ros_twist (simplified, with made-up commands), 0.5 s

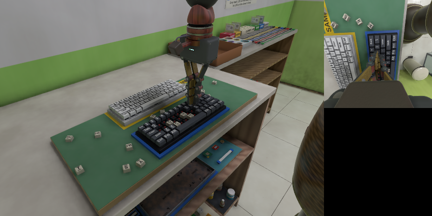R 428 250 68, 0 0 -100, -98 -17 0, 0. Camera 46 595 364, 72 -43 -54, -53 -85 -3

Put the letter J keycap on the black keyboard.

twist: {linear: {x: 0.028, y: -0.046, z: 0.073}, angular: {x: 0.00, y: -0.01, z: 0.09}}
gripper: {position: 0.022}
